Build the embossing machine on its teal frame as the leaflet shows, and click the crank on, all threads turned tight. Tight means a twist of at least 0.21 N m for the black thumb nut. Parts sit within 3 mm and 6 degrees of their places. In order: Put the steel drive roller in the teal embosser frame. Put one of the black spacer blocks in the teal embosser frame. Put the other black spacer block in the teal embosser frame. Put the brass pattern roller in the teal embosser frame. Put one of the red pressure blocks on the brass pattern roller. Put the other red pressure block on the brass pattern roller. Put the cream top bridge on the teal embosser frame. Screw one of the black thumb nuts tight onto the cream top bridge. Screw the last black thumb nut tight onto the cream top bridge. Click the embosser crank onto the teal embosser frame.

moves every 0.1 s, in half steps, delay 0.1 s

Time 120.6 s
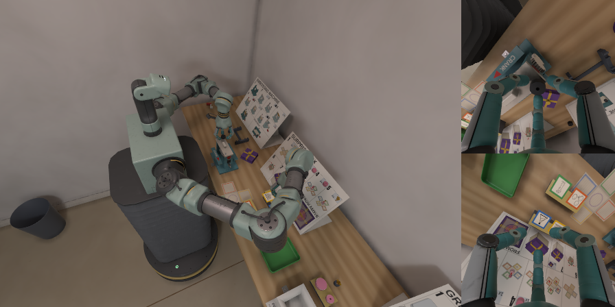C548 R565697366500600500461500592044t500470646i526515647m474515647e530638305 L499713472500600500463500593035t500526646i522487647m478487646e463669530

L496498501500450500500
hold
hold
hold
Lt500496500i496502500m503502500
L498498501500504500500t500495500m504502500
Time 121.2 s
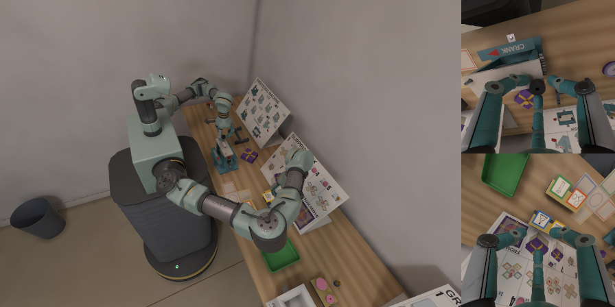C548 R565697366500600500461500592044t500470646i526515647m474515647e530638305 L499713472500600501436500577035t500526646i522487647m478487646e463671529

Li496502500m504502500
L498498501500514500500t500495500i496502500m504502500
L498498501500550500500t500496500i496502500m504502500
L498498501500594500500t500495498i492504497m507504497
L496498501500626500500t500483491i478513486m522512487
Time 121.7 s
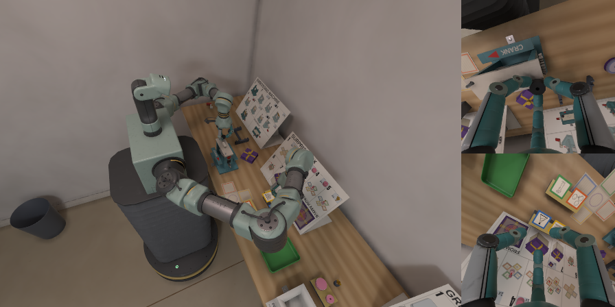C548 R565697366500600500461500592044t500470646i526515647m474515647e530638305 L499713472500600501443500582024t500520647i517490647m482490647e463670530

L496498501500638500500t500474484i468520474m533517475
L496498499500640500500t500476485i470520475m532516476
L496496499500640500500t500476485i470521475m533515476
L496496499500640500500t500474484i468523473m535515473
L496496499500640500500t500473483i468523472m537514472
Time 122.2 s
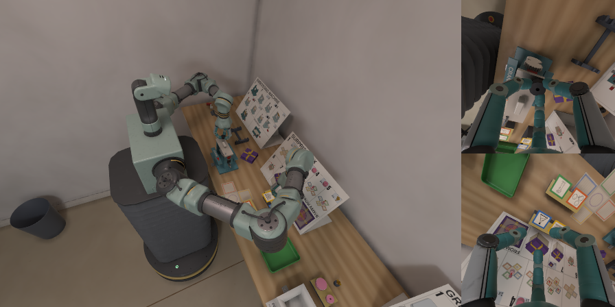C548 R565697366500600500461500592044t500470646i526515647m474515647e530638305 L499713472501600500537500593019t500517645i514489645m483494645e462662531

L496496499502640499500i468524471
L494496500502640499500
L494496502502640501500
L494496502501640502500
L494496502501640502500
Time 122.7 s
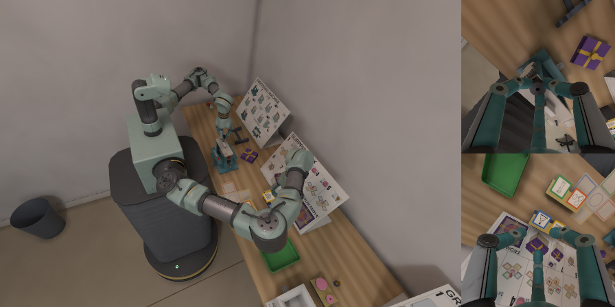C548 R565697366500600500461500592044t500470646i526515647m474515647e530638305 L499713472501600501600499505019t500517645i515490645m483494645e461653531

L494496502500640500500m537513472
L495496504500640500500
L495496504500640500500
L495496504502640501500
L497496503502640499500
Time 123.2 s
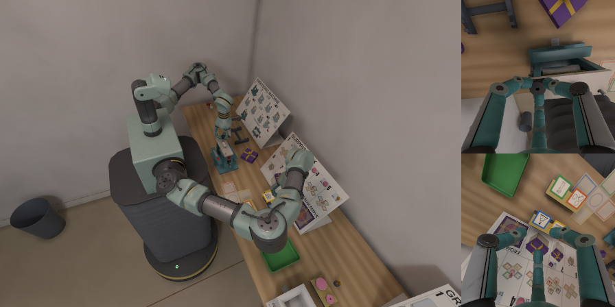C548 R565697366500600500461500592044t500470646i526515647m474515647e530638305 L499713471501600500556500417019t500517645i515490645m484493645e460647530

L497496503502640499500
L497496503500640500500
L497496503501640502500i467524470m537512472
L499496502501640502500
L499496502502640499500
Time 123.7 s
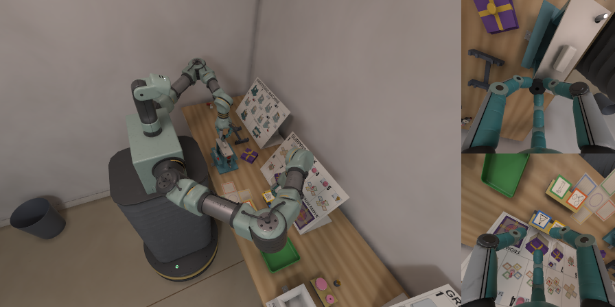C548 R565697366500600500461500592044t500470646i526515647m474515647e530638305 L498713472500600500457500410019t500517645i518492646m486491645e460641529

L501496502500640500500i464521470m533515473
L500496500500640500500
L501496498500640500500i462519470m531517474
L499496498502642499500
L499496496502634499500
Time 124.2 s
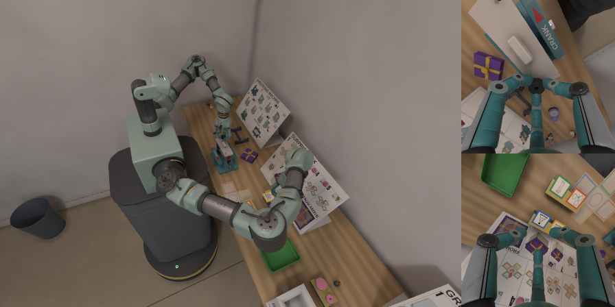C548 R565697366500600500461500592044t500470646i526515647m474515647e530638305 L499713472500600500400500491019t500517645i519492646m488490645e460636528

L497496497502596499500
hold
hold
Li462519470m532517474
hold
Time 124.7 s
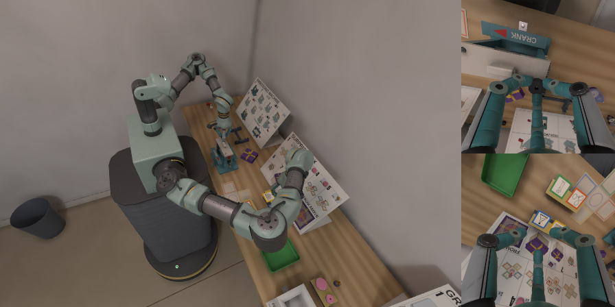C548 R565697366500600500461500592044t500470646i526515647m474515647e530638305 L499713472501600500409501542019t500516645i519492646m487490645e460634527

Lt500480488i469515479m525514482
Lt500493497i489506495m510505495
L497496497500498500500t500501500i501500500m500499500
L497496497500496500500t500502500i502500500m499499500
L497498497500486500500t500503500i503499500m498499500
L497498497500448500500t500503500i503499500m498498500
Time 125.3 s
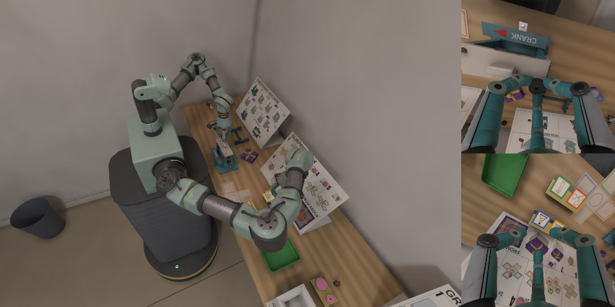C548 R565697366500600500461500592044t500470646i526515647m474515647e530638305 L499713472501600500409501542024t500519645i520491646m485489646e460634527

L498498499500406500500i502499500m499499499
L498498501500374500500m499499499
L496498501500362500500
L496498501499360498500
L496498501499360498500m499500500
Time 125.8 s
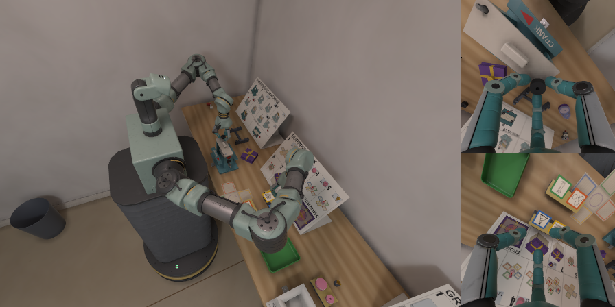C548 R565697366500600500461500592044t500470646i526515647m474515647e530638305 L499713472500600501405500469029t500522645i523490646m482487645e460638528

L498498501499360498500t500502500i500498500m497500501
L498498501499360498500t500503501m496500501
L498498501499360498500t500503501i500498500e503522503
L496498501499360498500t500502501
L498498501499360498500
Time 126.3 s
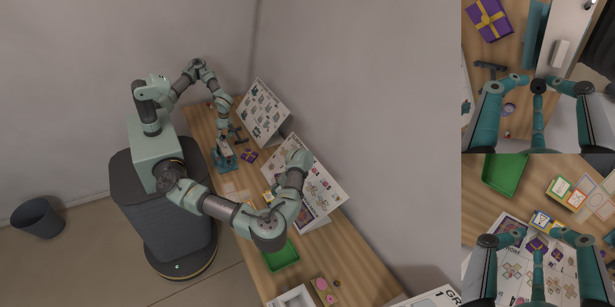C548 R565697366500600500461500592044t500470646i526515647m474515647e530638305 L499713472501600501478501402034t500525646i523488646m479488646e460643530

L498498501498360499500t500501500
L498498499498360499500
L498498499499360498500
L496498499500360500500
L496498501500360500500
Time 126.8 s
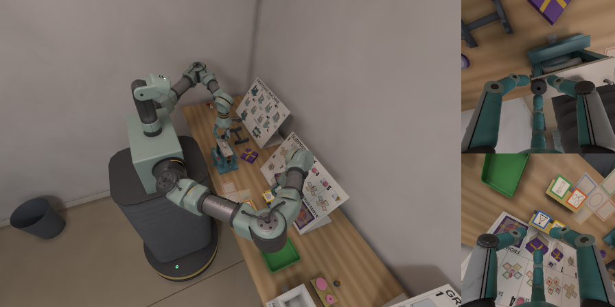C548 R565697366500600500461500592044t500470646i526515647m474515647e530638305 L499713472501600500573500432035t500526646i523488646m478487646e461650531

L498498501500360500500
L498498501499360498500
L498498499499360498500
L498498501499360498500
L498498501499360498500
